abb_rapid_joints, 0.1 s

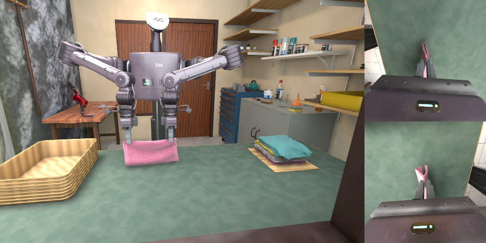R joints 105 23 -116 113 -67 5 75, 398 -66 127, 0 -1 -100, -97 -22 0, 6. L joints 103 38 -115 126 -70 -1 98, 353 128 127, 0 0 -100, 98 22 0, 7. Torso joints 759. Base. Camera 1198 261 453, -96 -9 -27, -9 100 0
T_ROB_R: MoveAbsJ [104.6,22.9,-115.6,112.5,-67.0,5.0,74.6], vmax, fine, tool0;
T_ROB_R: g_MoveTo 5.6;
T_ROB_L: MoveAbsJ [103.5,37.9,-115.3,126.2,-69.9,-1.2,98.5], vmax, fine, tool0;
T_ROB_L: g_MoveTo 6.5;
Set_torso [759.1];
Set_base [0.0,0.0,0.0];

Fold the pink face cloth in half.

T_ROB_R: g_MoveTo 7.0;
T_ROB_L: MoveAbsJ [103.4,37.9,-115.3,126.2,-69.9,-1.2,98.5], vmax, fine, tool0;
T_ROB_L: g_MoveTo 7.6;
Set_base [-0.1,0.1,0.0];
